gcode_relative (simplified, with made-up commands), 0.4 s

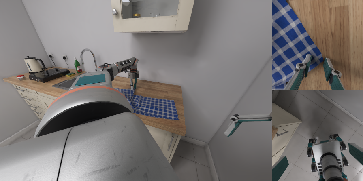R 416 43 1132, 0 0 -100, 0 -100 0, 144. L 404 845 930, 0 0 -100, 90 43 0, 33. Camera 87 82 1392, 35 78 -51, 91 -41 0

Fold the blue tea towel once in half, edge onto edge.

T1 G91 G1 X0.0 Y0.0 Z0.0 A0.0 B0.0 C0.0 S144.0
T2 G91 G1 X-6.0 Y-3.7 Z-0.5 A0.0 B0.0 C-0.1 S13.2
